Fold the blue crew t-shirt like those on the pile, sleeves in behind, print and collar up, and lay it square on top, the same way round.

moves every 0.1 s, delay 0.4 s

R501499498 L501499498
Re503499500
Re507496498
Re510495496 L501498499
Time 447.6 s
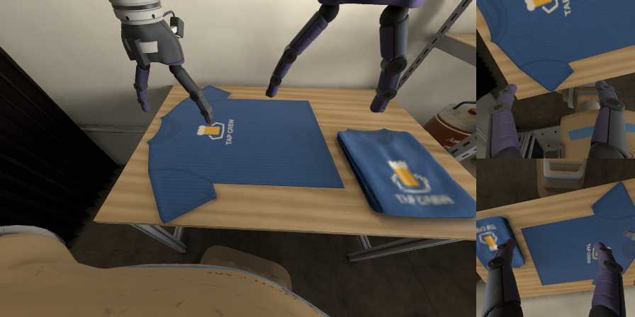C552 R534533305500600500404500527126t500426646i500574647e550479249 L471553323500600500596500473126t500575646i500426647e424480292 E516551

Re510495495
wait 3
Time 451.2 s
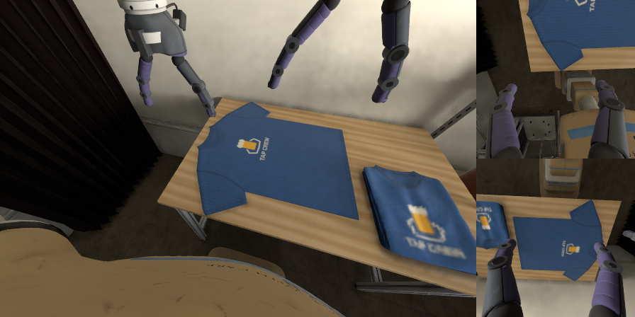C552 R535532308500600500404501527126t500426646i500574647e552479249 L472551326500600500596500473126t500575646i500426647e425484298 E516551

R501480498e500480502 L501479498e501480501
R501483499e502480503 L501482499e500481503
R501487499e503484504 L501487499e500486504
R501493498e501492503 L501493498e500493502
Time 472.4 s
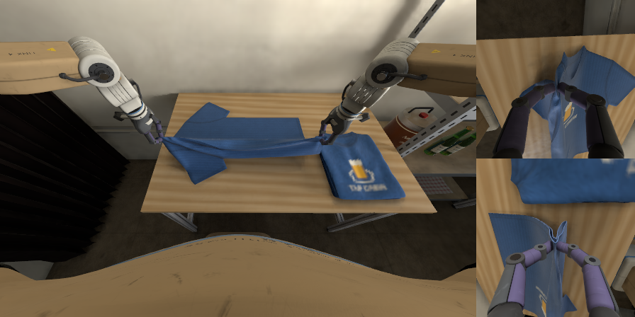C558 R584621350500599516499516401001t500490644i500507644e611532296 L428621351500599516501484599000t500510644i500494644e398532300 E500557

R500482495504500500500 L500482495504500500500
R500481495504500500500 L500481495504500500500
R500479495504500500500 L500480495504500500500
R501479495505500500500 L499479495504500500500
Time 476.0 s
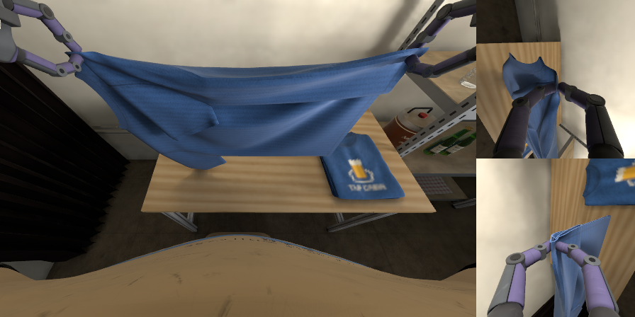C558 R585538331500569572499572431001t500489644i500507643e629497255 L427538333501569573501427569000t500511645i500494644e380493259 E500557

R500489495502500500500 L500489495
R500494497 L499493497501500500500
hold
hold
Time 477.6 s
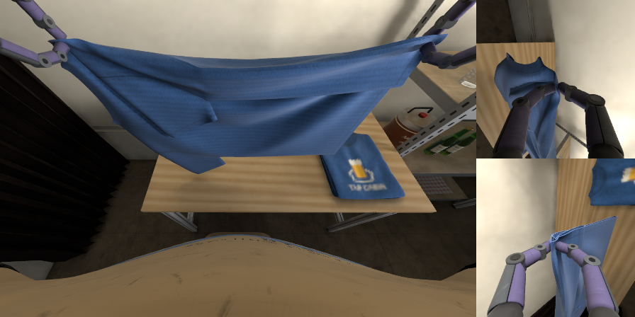C558 R585533329500565576500576435001t500489644i500506643e630495251 L427533330501565576500424565000t500511644i500494644e380492255 E500557

R500508508 L500508508
R500507511 L500507511
R500507513 L500507513501500500500
R500507514 L500507514
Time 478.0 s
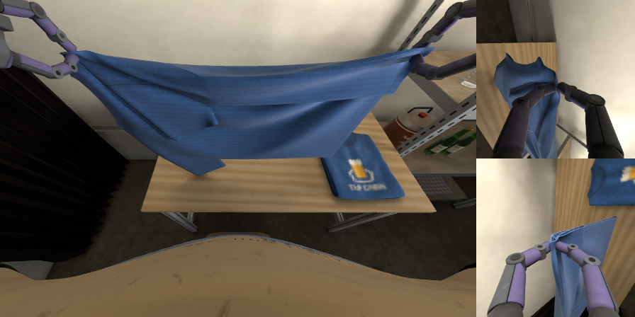C558 R585538330500565576500576435001t500489644i500506643e631497253 L427538331501565576500424565000t500511644i500494644e379493257 E500557

R500508514 L500508514
R500509513 L500509513500500500500
R500509511 L499510511
R500510511e497502508 L499510511500500500500e502503509
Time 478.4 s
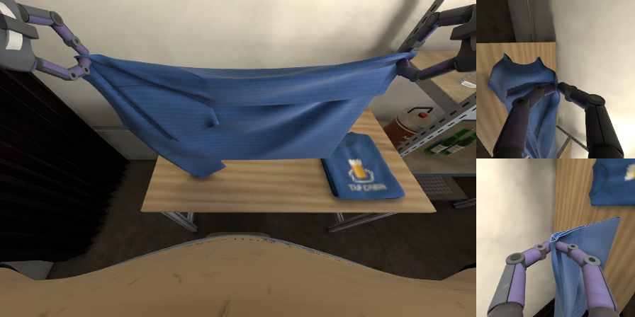C558 R585542335500565576500576435001t500489644i500506643e630499257 L427542337501565576500424565000t500511644i500494644e379495261 E500557

R500510511500500500500 L500510511
R500510511 L500510511500500500500
R500511511 L500511511
R500511511500500500500 L500511511500500500500
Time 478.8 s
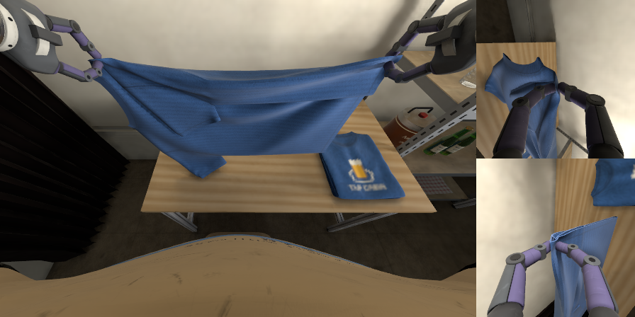C558 R585547341500565576500576435001t500489644i500506643e630501261 L427547343501565576501424565000t500511644i500494644e380497265 E500557

R500511510 L500511510
R500510509500500500500 L500510509500500500500
R500511509 L500510509
R500510508500500500500 L499510508500500500500
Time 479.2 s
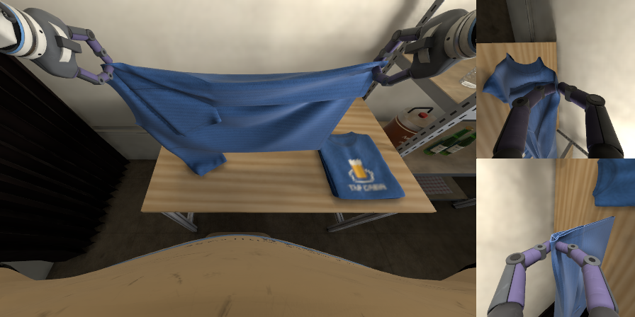C558 R585553347500565576500576435001t500489644i500506643e629502265 L428553349501565576501424565000t500511644i500494644e381499269 E500557

R500510507 L500510507
R500510507 L500510507499500500500
R500509507500500501500 L500510507
R501508506 L500509506
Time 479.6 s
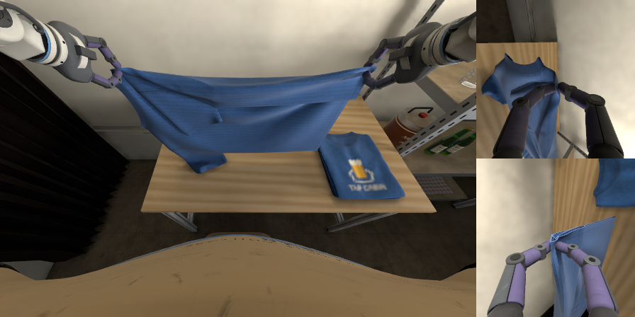C558 R585558352501566575500575434001t500489644i500506643e628504269 L427558353500566575501425566000t500511644i500494644e382501274 E500557

R500508505499500500500 L499508505
R500507504 L499507504
R499506503 L499506503
R499504502 L500504502
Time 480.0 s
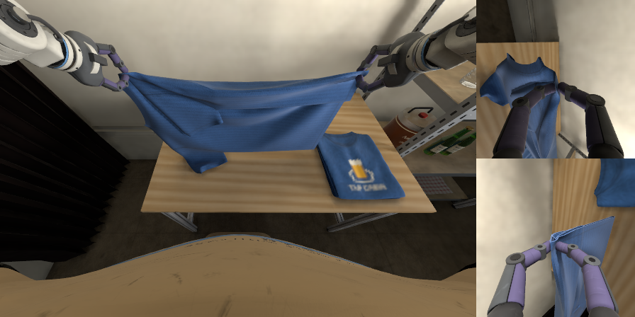C558 R585563355500566575499575434001t500489644i500506643e627507272 L428563357500567574501426567000t500511644i500494644e383504277 E500557

R500502500
L500499499
hold
R500498499
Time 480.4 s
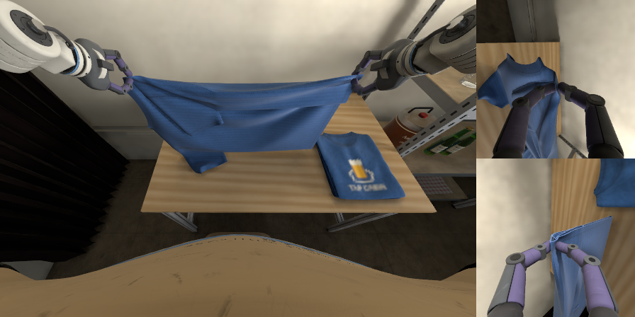C558 R585566358501567574500574433001t500489644i500506643e627508274 L427566359500567574501426567000t500511644i500494644e383506279 E500557

hold
hold
hold
hold
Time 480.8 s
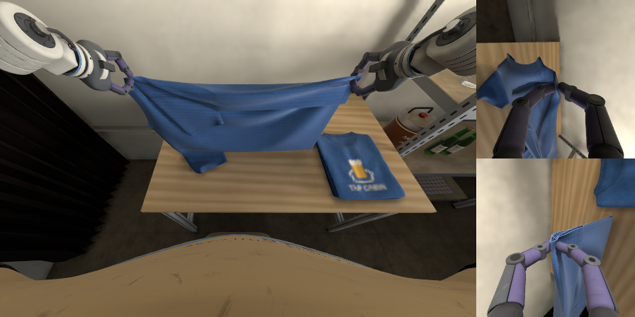C558 R585567358501567574500574433001t500489644i500506643e627509274 L427567359500567575501425567000t500511644i500494644e383506279 E500557

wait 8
R500500501 L500500502
R500502504 L500502505499500500500e504499504
R500503507 L500504506
R500504508 L500505507
R500505508499500500500 L500505508
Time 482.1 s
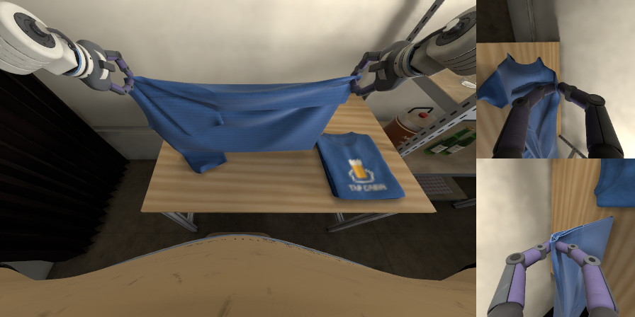C558 R585567358501567574499574433001t500489644i500506643e627509274 L427567359500567574501426567000t500511644i500494644e383506279 E500557

R500505508 L500505508500500500500
R500506509 L500505509
R500506510500500500500e493501509 L500506510499500500500
R500507511 L500507511
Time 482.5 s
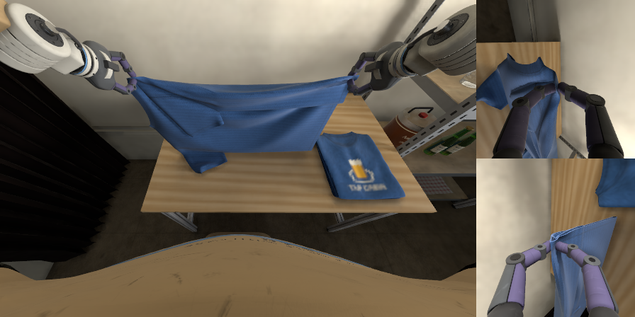C558 R585569361501567574499574433001t500489644i500506643e626510276 L427569363500568574501426568000t500511644i500494644e384507281 E500557

R500507511500500500500 L500508512
R500508512 L500507512
R500508512499500500500 L499507512500500500500
R500508513 L500508513
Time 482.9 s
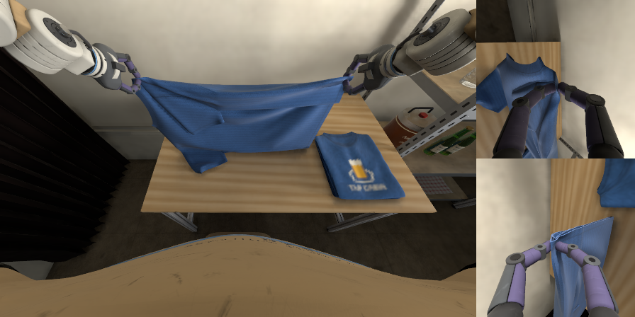C558 R585572365501568573500573432001t500489644i500506643e624511279 L428571367500568573501427568000t500511644i500494644e386508284 E500557

R499508513 L500509513499500500500
R500509512 L500510512
R500509512500500500500 L500509512
R500510512 L500509512
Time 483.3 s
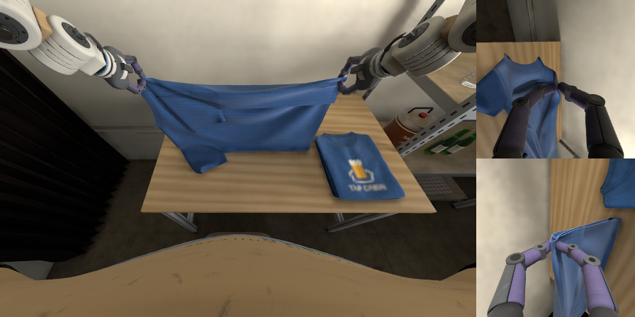C558 R585576372501569572499572431001t500489644i500506643e621513283 L428576373500569572501428569000t500511644i500494644e388511287 E500557

R500510512 L500510512
R500510512 L499510512
R500510511500500500500 L500510512
R500510511 L500511511500500500500
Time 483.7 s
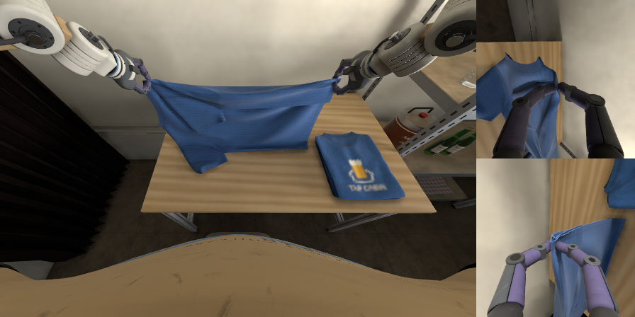C558 R585581378501570572499572430001t500489644i500506643e619516287 L428581380500570571501429570000t500511644i500494644e391514291 E500557

R500510511 L500510510
R500510510 L500510510
R500509510 L500509510
R500509509500500500500 L500510509500500500500
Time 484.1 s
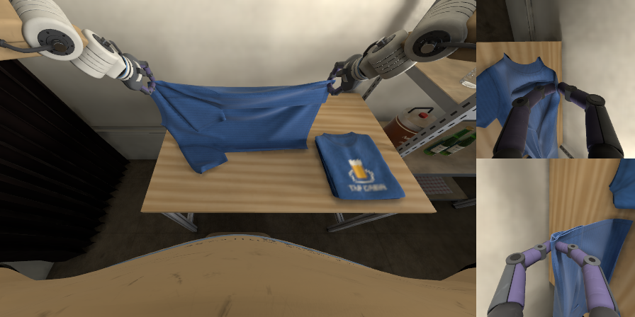C558 R585586384501570571499571430001t500489644i500506643e615519291 L428586386500570571501429570000t500511644i500494644e394518295 E500557

R500508508 L500509509
R500509507 L499508508
R500508507 L500507507
R500507506 L500507505
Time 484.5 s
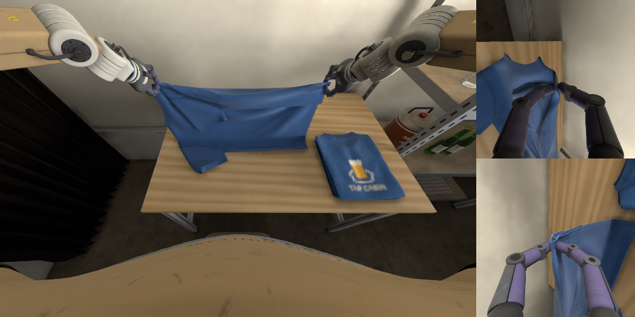C558 R585591389501570571499571430001t500489644i500506643e612523294 L428591390500570571501429570000t500511644i500494644e398522298 E500557

R500506505500500500500 L500506505
R500505504 L500506504500500500500
R500504503 L499504503
R500502501 L500502501
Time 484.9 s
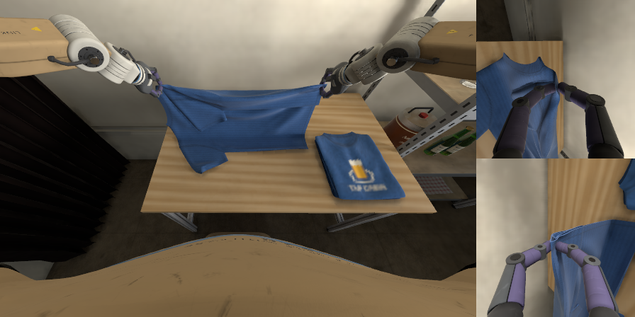C558 R585596393501570571499571430001t500489644i500506643e609526297 L428596395500571571501429571000t500511644i500494644e401525300 E500557

hold
hold
hold
L499498498
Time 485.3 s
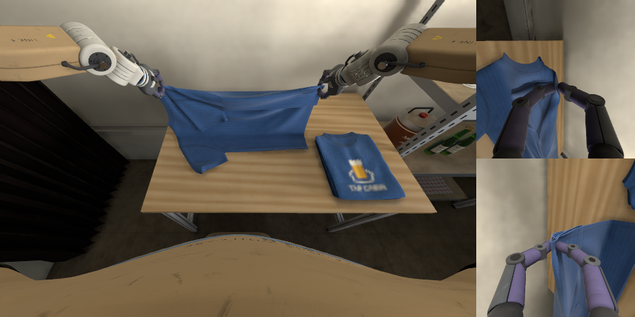C558 R585599396500571571499571429001t500489644i500506643e607529298 L428599398501571571501429571000t500511644i500494644e403528301 E500557

hold
R500498498 L500498497
R500498495 L500498495
R500498491 L500498492e501497500
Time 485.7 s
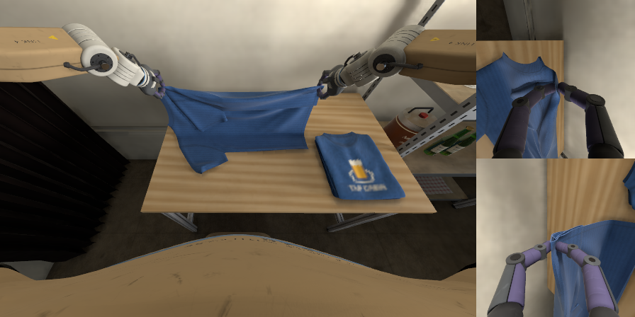C558 R585599396501571571499571429001t500489644i500506643e606529299 L428599398501571571501429571000t500511644i500494644e403528302 E500557

R500499489 L500499489499500500500
R500500489499500500500e500498500 L499499488
R500500488e500496500 L499499488
R499500488 L499500487
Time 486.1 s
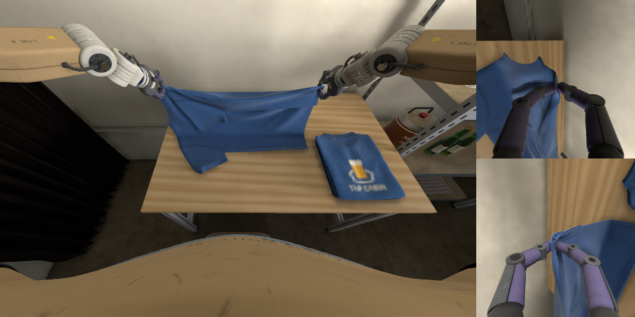C558 R585599395501571571499571429001t500489644i500506643e607529298 L428599397501571571501429571000t500511644i500494644e403528301 E500557

R500500487 L500501486
R501501486499500500500 L500501486499500500500
R500501486 L500501486
R500502487499500500500 L499502486499500500500
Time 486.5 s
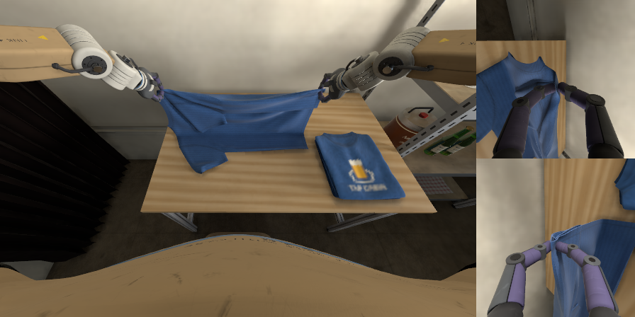C558 R585600392501571570499570429001t500489644i500506643e609527297 L428599393501571570501430571000t500511644i500494644e400526300 E500557

R500504487498500500500 L499503485498500500500
R500505486498500500500 L500504485
R500506486498500500500 L500506485498500500500
R500508486498500500500 L500509485498500500500
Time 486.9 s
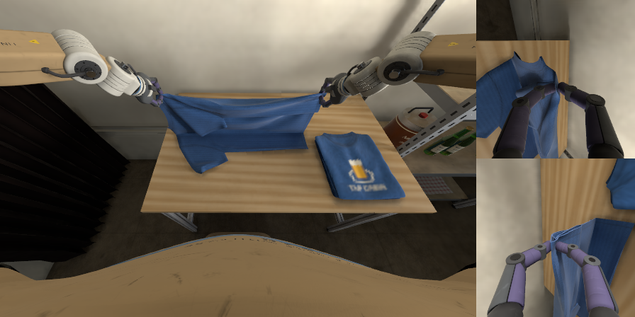C558 R585601386501572570499570428001t500489644i500506643e612526295 L428601387501572570501430572000t500511644i500494644e397525298 E500557

R500510486498500500500 L500509485498500500500
R500510486498500500500 L500509486498500500500
R500509486498500500500 L500509486498500500500
R500509486498500500500e505511498 L500510485498500500500e495510498
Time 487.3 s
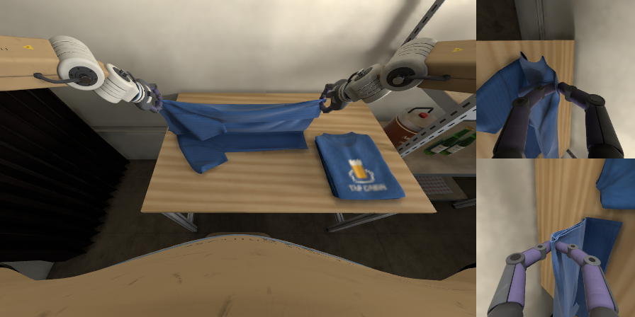C558 R585604381501573568499568427001t500489644i500507643e615526293 L428603382501573568501432573000t500511644i500494644e394525296 E500557

R500509487498500500500 L499510486498500500500e494511497
R500510487498500500500 L499510486497500500500
R499509488498500500500 L500509487
R500509488498500500500 L500509487498500500500
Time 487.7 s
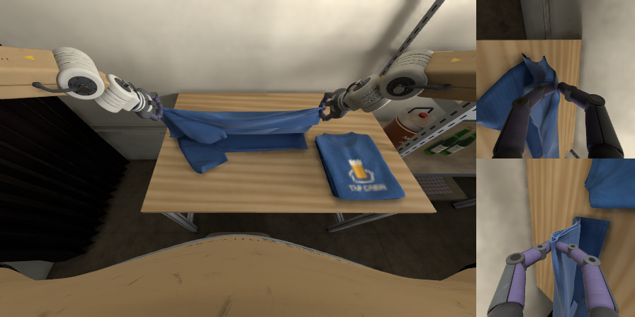C558 R585608376501575566499566425001t500489644i500507643e617528292 L428608376501575566501434575000t500511644i500494644e392527295 E500557

R500510487498500500500 L500510487498500500500
R500510488498500500500 L500510487498500500500i500530481
R500509489498500500500 L500510487498500500500
R500509489498500500500 L500510488498500500500
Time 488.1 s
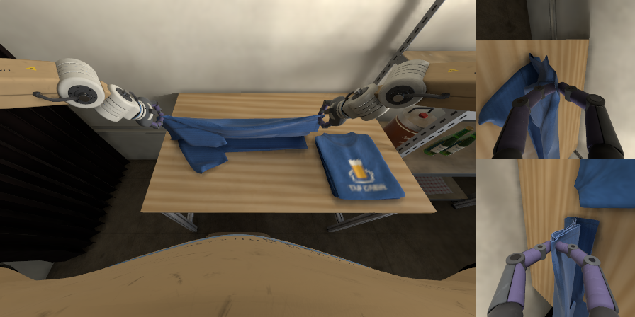C558 R585613371501577563499563423001t500489644i500507643e619531291 L428613370500577563501437577000t500510644i500494644e390530294 E500557

R500509489498500500500 L500509489498500500500
R500509489498500500500 L500509489498500500500
R500508490498500501500 L499509490498500500500
R500508491 L499508491
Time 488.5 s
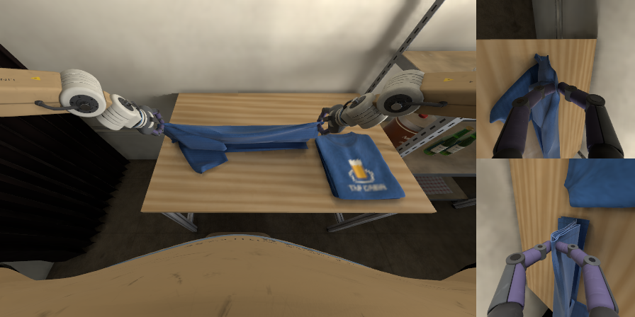C558 R585619365501579561499561421001t500489644i500507643e620533290 L428618365500579561501439579000t500510644i500494644e389532294 E500557

R500508492499500500500 L500507492499500500500
R500507493498500500500 L500508492498500500500
R500506493 L500507492
R500506494499500500500 L500506493499500500500
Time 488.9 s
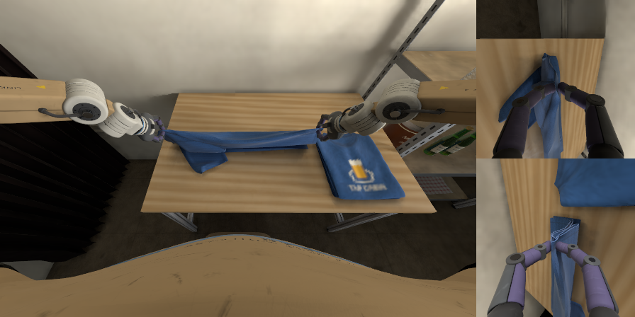C558 R585623361500581558499558419001t500489644i500507643e621535290 L427623361500581558501442581000t500510644i500494644e388534294 E500557

R500505494 L500505494
R500504495 L500504495499500500500
hold
hold
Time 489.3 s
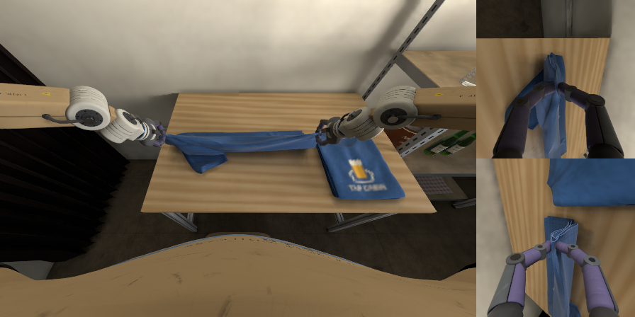C558 R585627359500582557499557418001t500489644i500507643e621537290 L428627358500582557501443582000t500510644i500494644e388536293 E500557

hold
hold
hold
hold
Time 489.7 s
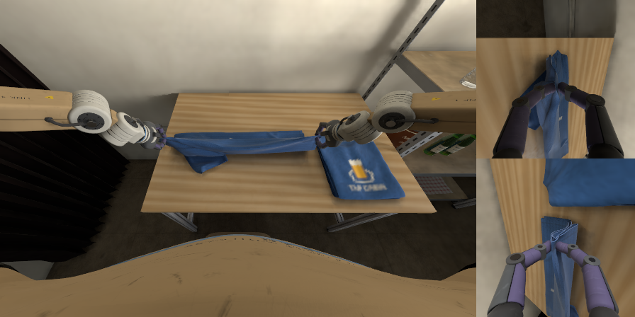C558 R585629357500583556499556417001t500489644i500507643e621538289 L428629356500583556501444583000t500510644i500494644e388537294 E500557

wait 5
R500500496499500500500 L500500496
R500502494 L500502494
R500503493 L499504492499500500500
R500504492499500500500 L500504491
R500504491 L500504491499500500500e498508498
R500505490499500500500 L500505491
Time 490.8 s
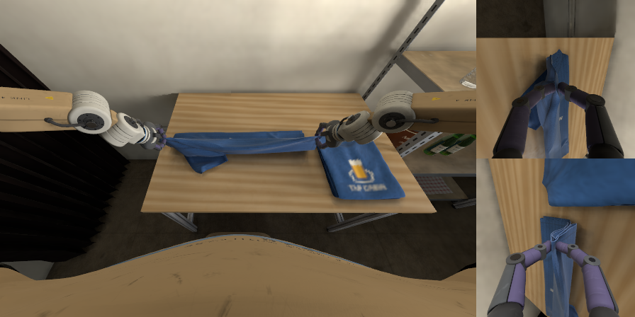C558 R585629357500583556499556417001t500489644i500507643e621538289 L428629356500583556501444583000t500510644i500494644e388537293 E500557

R500505490499500500500 L499505490499500500500
R500506489498500500500e501508498 L499506489
R500507489 L500507488498500500500
R500507489499500500500 L500507488
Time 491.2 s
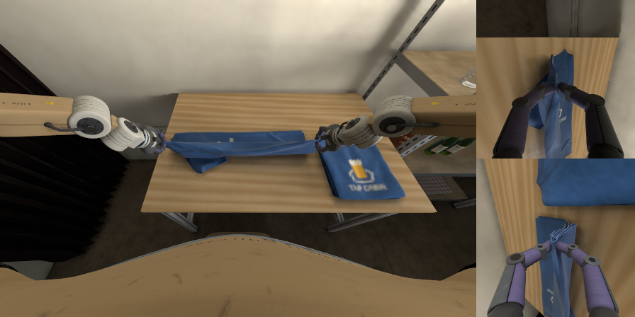C558 R585631354500584555499555416001t500489644i500507643e622539289 L428631353500584555501445584000t500510644i500494644e387539293 E500557

R500507489499500500500 L500507488498500500500
R499508488498500500500 L500508488
R500509488498500500500 L500509487498500499500
R500509488498500500500 L500509487498500499500
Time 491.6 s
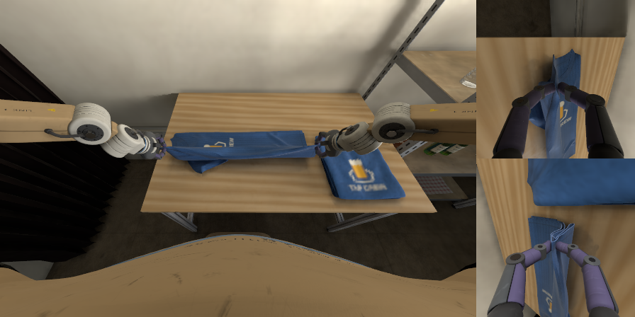C558 R585635349500585553499553415001t500489644i500507643e623542288 L427635348500585553501447585000t500510644i500494644e386541292 E500557

R500508488498500500500 L500508488498500500500
R500509487498500500500 L500509487498500500500
R500509488498500500500 L500510487498500500500
R500509488498500500500 L499510488498500500500
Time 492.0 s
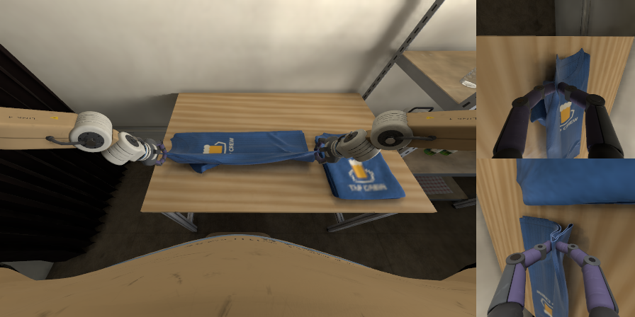C558 R585639345500586550499550414001t500489644i500507643e624544287 L427639343501586550501450586000t500510644i500494644e385543291 E500557

R500510488498500500500 L500509488498500500500
R500509489497500500500 L500509488498500500500
R500509489497500500500 L500509488497500500500e500511497
R500509490497500500500 L500509489497500500500e500511497
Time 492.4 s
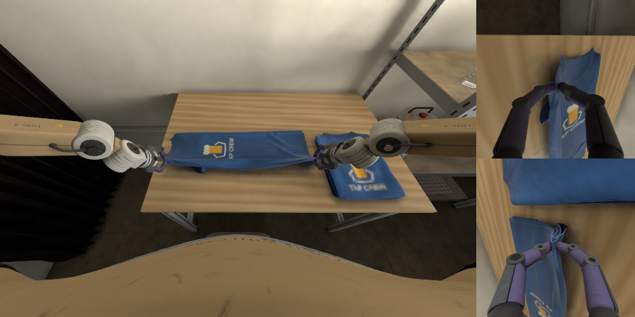C558 R585644340500588548499548412001t500489644i500507643e624546286 L427644338501588548501452588000t500510644i500494644e384546290 E500557

R500509490497500500500 L499509490497500500500e501508499
R500509490497500500500 L500509490497500500500
R500508490497500500500e498509499 L500508490497500500500
R500507491497500500500e500508498 L500508491497500500500
